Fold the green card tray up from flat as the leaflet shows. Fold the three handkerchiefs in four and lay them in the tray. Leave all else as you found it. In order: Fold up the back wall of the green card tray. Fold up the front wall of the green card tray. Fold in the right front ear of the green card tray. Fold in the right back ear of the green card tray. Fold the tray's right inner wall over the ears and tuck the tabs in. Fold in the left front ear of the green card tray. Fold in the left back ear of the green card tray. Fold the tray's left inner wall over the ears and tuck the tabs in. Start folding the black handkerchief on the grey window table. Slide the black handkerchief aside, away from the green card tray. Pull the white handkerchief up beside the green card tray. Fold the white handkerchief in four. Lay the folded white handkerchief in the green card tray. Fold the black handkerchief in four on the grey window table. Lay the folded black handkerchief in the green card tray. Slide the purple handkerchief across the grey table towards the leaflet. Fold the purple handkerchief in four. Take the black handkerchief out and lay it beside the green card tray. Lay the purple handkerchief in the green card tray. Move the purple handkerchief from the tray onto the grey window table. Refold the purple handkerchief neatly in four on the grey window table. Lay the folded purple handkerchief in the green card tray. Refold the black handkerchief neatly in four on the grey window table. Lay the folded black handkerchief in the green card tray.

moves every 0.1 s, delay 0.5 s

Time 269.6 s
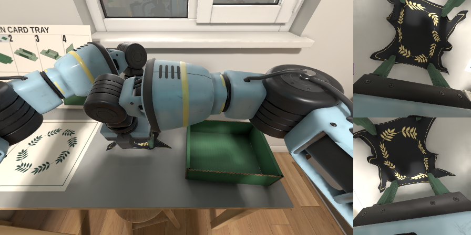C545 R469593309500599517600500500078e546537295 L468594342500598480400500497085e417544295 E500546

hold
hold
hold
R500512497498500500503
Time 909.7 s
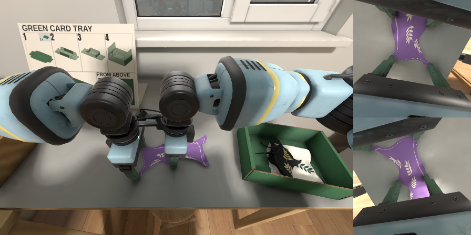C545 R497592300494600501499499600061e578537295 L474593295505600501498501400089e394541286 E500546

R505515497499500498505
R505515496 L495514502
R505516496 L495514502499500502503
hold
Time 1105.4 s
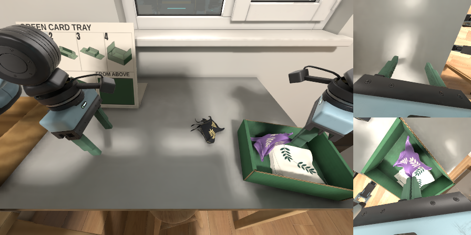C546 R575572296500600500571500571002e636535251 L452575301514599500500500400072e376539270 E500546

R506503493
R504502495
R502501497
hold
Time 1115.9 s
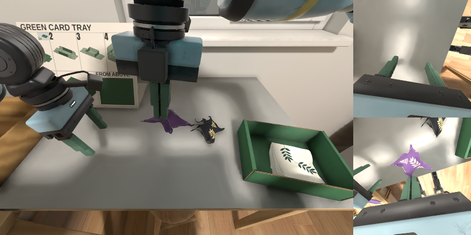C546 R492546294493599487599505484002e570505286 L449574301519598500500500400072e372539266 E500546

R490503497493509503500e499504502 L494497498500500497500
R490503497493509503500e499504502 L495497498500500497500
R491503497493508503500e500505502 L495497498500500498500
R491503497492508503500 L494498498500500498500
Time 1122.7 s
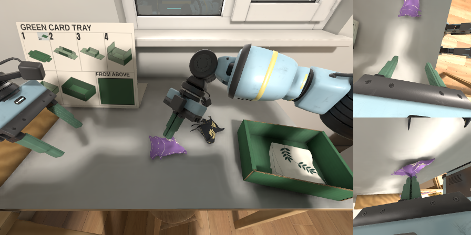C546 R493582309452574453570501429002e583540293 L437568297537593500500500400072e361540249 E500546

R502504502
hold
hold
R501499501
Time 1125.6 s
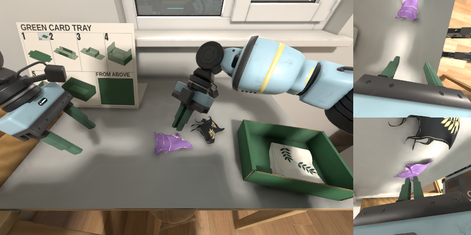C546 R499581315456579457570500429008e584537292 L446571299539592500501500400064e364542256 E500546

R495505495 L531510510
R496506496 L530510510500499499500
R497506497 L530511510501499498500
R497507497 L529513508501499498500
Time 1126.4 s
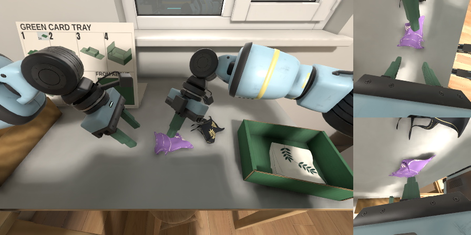C546 R494583310456579457570500429000e584538293 L473579308543590501505499400056e380545275 E500546

R500503500 L501509500
L500503500
L500500500
hold
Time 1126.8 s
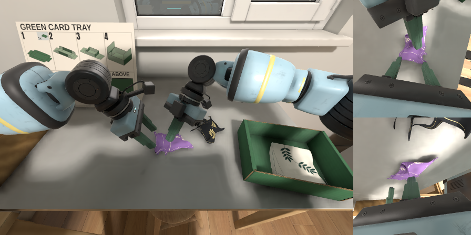C546 R494586309456579456570500429000e583539293 L484586310545589502506499400053e388550281 E500546

hold
L500502500
L500505500
L500507500
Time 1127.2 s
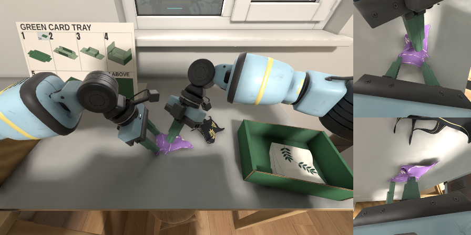C546 R494588309456579457570500429000e583540293 L485591310546589502506499400053e389552281 E500546

L499508500
hold
L500507500
hold
hold
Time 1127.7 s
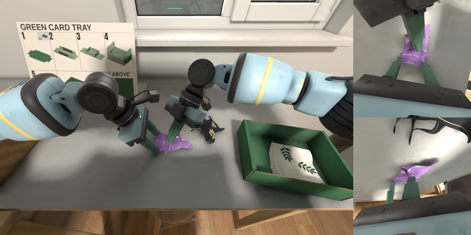C546 R494588309456579457570500429000e583540293 L485591310546589503506500400053e389553281 E500546

R501500502
R502500504
R503501505
R504501506
R505501507
R505501508
R505501507
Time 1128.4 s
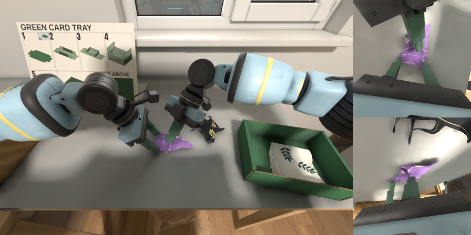C546 R494588309456579457570500429000e583540293 L485591310546589503506500400053e388553281 E500546

R504500507
R504501507
R505501507
R505501507
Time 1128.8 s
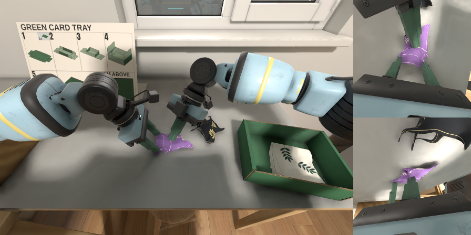C546 R496588312456579457570500429000e584541293 L485591310546589503506500400053e388553281 E500546

R505501507
R504502507
R505502507
R505502507
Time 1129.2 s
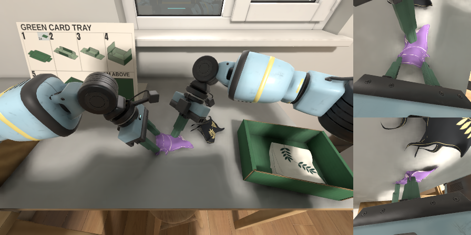C546 R498588315456579457570500429000e584541293 L485591310546589503506500400053e388553281 E500546

R505502507
R503502506
R502501504
hold
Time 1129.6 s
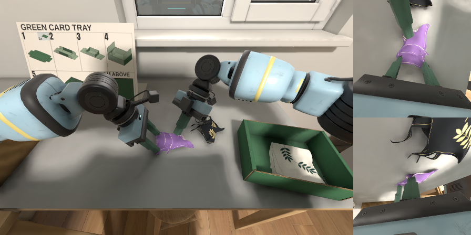C546 R500589317456579457570500429000e584542293 L485591310546589503506500400053e388553281 E500546

hold
hold
R501502501
R501505501
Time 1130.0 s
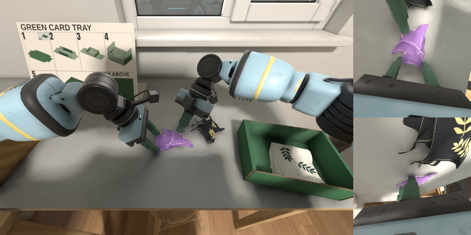C546 R502589320456579457570500429000e583542293 L485591310546589503506500400053e388553281 E500546

R500507501
R500508501
hold
hold
hold
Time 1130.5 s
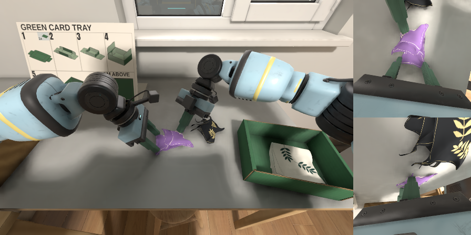C546 R502590321456579457570500429000e583542293 L485591310546589503506500400053e388553281 E500546

hold
L499505499
L499502499
L499497499
L500491500500500501500
L503485501500498503500
R500508500501500499500 L506483502499496504496
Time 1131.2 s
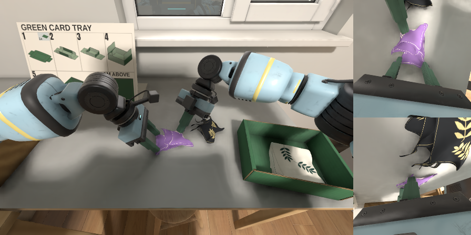C545 R502590321455578456570501429000e583543293 L485592310546589503507500400053e388553281 E500546

L512487503499494505500
L515493503499492506494
L514500502499492506500
L510504502499493505500
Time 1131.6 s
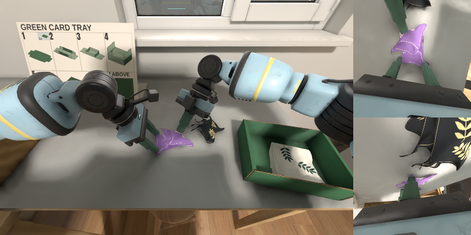C546 R502590321455578456570500429000e583543293 L485590310545589503506500400053e389552281 E500546

L505504502
L502502501500499501500
hold
hold
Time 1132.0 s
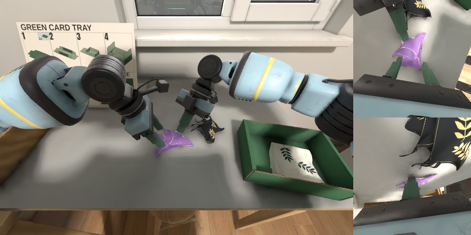C546 R502590321456578457570501429000e583543293 L490584310538592505515499401053e395547286 E500546

hold
hold
hold
hold
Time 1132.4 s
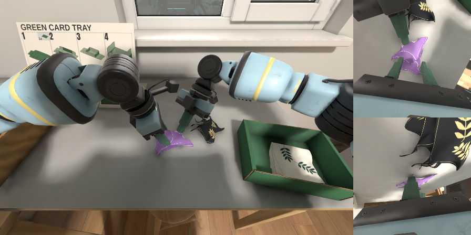C546 R502590321456578457570501429000e583543293 L492585311533594507522500402047e400546288 E500546

L500501501
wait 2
R500504501 L500501503500502499500
R501499502500500499510 L501501506500504498497
R501493502500500499508 L502501509500504498500
R502487499501501499525 L503500509500503498500e502499501
R504485492502506498500 L504500508
R506488486503511498530 L504501508501501499500
R506497483503512497500 L503504505
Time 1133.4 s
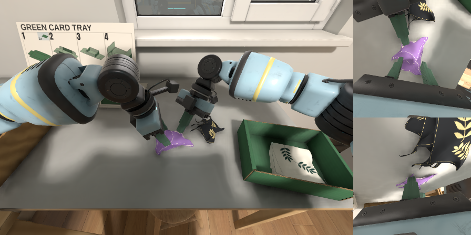C546 R502590321456579457570500429000e583543293 L493585311534594506519500402047e400546288 E500546

R504505485502511497500 L501505502500501500500
R501511491501507498500e510497496 L500505500
R501513497 L500505500
R501512500 L499505500
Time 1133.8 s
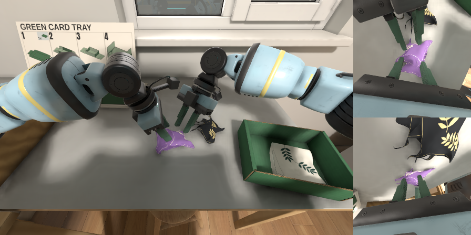C546 R503585319455580461566500425036e586540292 L494585315537593505516499401044e401546288 E500546

R500510500 L499504500
L500503500
R500502500
hold
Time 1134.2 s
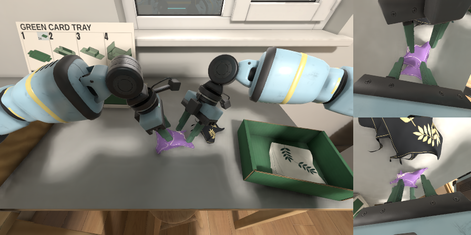C546 R505587313454583469555500417044e595537289 L495587316537593505515499401044e401547289 E500546

hold
hold
hold
L500499500
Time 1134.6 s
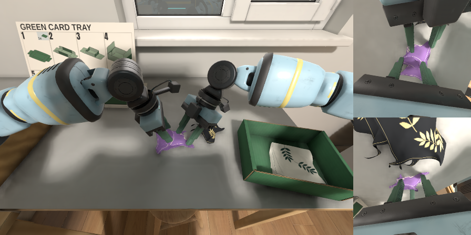C546 R505590313453583469555500417044e595538289 L495589316537593505515499401044e401548289 E500546

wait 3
R500504500
R500507500
R500509500
R500511500
R500513500
hold
hold
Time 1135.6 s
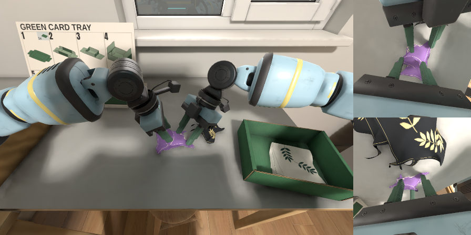C546 R505590313453583469555500417044e595538289 L495588316537593505515499401044e401548289 E500546

R500514500
hold
hold
L500506501500499500500
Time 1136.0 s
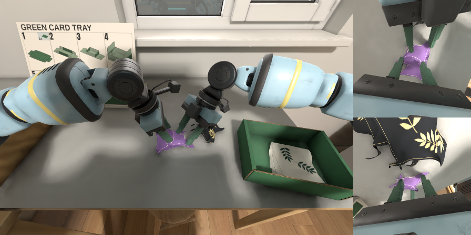C545 R505590314453582469555501417044e595539289 L495589316537593505515499401044e401548289 E500546

L501511501500498500500
L501509501
hold
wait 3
L500501502
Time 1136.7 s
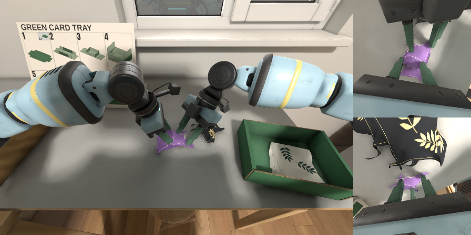C545 R505590314453582469555501417044e595539289 L495591316537593506516500401044e401549289 E500546

L500501503
hold
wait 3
L500502501
L500503501
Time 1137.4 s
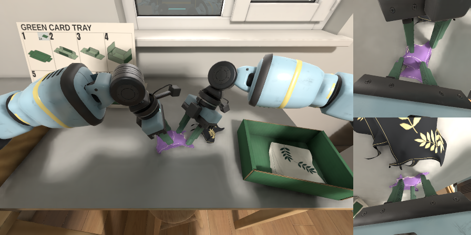C545 R505590314453582469555501417044e595539289 L495591316537593506516500401044e401550289 E500546

L500504501
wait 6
L500503502499500500500
L500504502497500500500
L500504501497500500500
L500504501498500500500
hold
hold
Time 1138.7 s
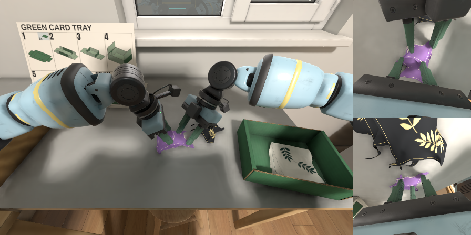C545 R505590314453582469555501417044e595539289 L495591316537593506516499401044e401550289 E500546

hold
hold
hold
hold
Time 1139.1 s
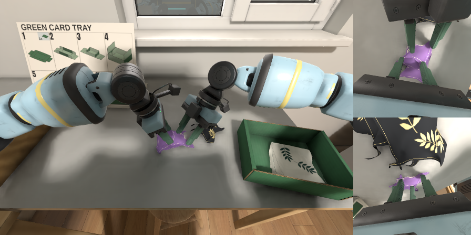C545 R505590314453582469555501417044e595539289 L495591316537593503516497401044e402550289 E500546

hold
L500504501500500500500
L500504501501500500500
L499504501
L498504500500500500503
L497504499
L496504498499501501504
L495504498
L495504499499501500505
L496505499
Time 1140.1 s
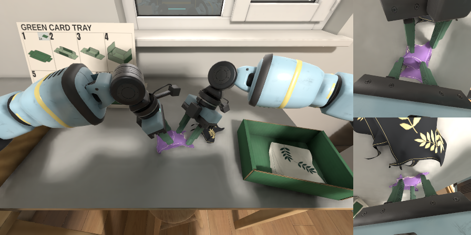C545 R505590314453582469555501417044e595539289 L495591316538593504516498401044e401550289 E500546

hold
L498505500
hold
hold
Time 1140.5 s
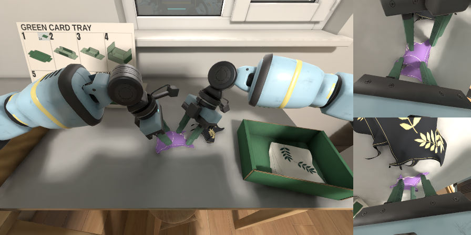C545 R505590314453582469555501417044e595539289 L494592315537593504516498401046e400550288 E500546

L499502501500500501500
L499499501501500501500
L499496501500500501500
L500494500499500499490
L505494496500500495474
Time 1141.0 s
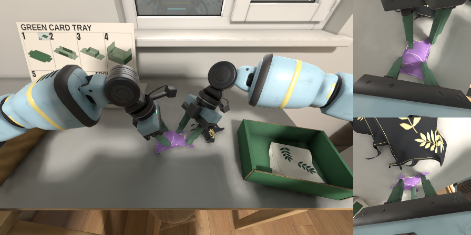C545 R505590314453582469555501417044e595539289 L493591315538592504515498401048e399551288 E500546

L510495492502500492460
L514499492502503491471
L515502494501505492500
L510503497501504496500
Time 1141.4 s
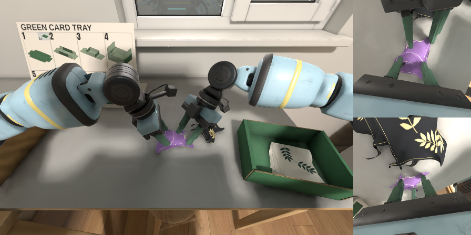C545 R505590314453582469555501417044e595539289 L493590314537593504515499401049e399550288 E500546

hold
L501505501
L500509501
hold
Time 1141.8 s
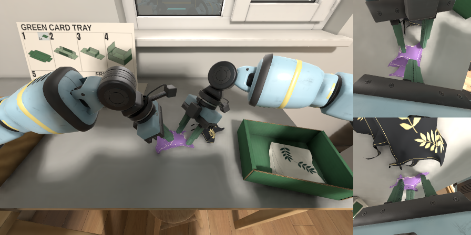C545 R505590314453582469555501417044e595539289 L497588311548588505512499401000e398552287 E500546

L499503501
hold
hold
hold
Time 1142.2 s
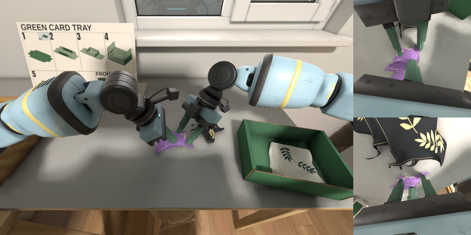C545 R505590314453582469555501417044e595539289 L499590310549587505510500400000e398554287 E500546

L500502502
L500505502
L500508501
L500510501499500500500
hold
L500509501
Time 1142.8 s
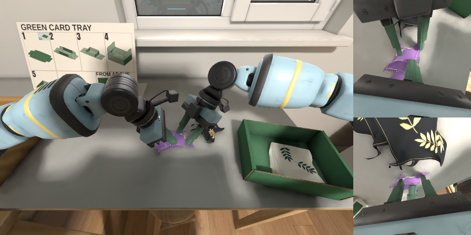C545 R505590314453582469555501417044e595539289 L499591310550587505510500400000e398555287 E500546

hold
hold
hold
L500508501
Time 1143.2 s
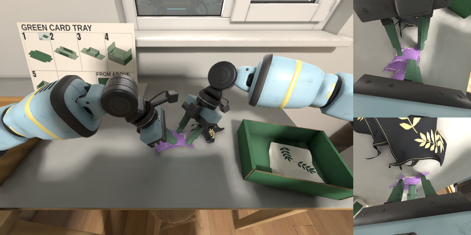C545 R505590314453582469555501417044e595539289 L499591310550586505510500400000e398555287 E500546

L499508501
hold
L497508500
L495508499
L494508498
L493508498
L493509498
L494509498
L494509499
hold
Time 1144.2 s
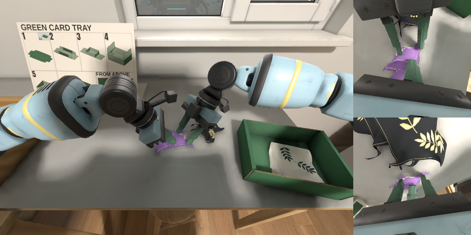C545 R505590314452582469555501417044e595539289 L498591310551586505510500400000e397556286 E500546

hold
hold
L496507500
L496505500
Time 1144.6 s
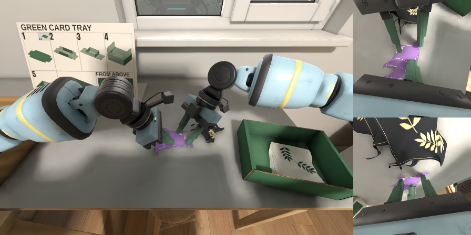C545 R505590314452582469555501417044e595539289 L497591309551586505510500400000e395556285 E500546

hold
L498504501
L498503501
hold
L497503500
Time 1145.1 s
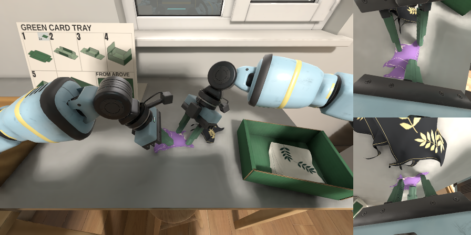C545 R505590314452582469555501417044e595539289 L496591309551586505510500400000e395556285 E500546

L497503500
L496503500
L494503499
L494503499
L494503499
L495503499
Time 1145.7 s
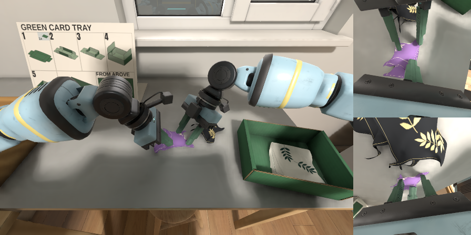C545 R505590314452582469555501417044e595539289 L496591309550586505510500400000e395555285 E500546

L496503499
L497503500
hold
hold
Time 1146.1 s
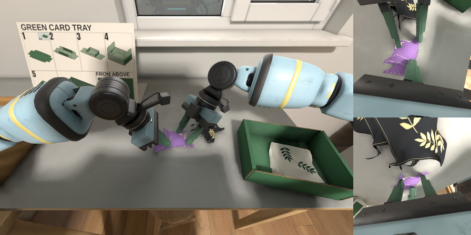C545 R505590314452582469555501417044e595539289 L494591308550586505510500400000e393556284 E500546

hold
hold
hold
hold
hold
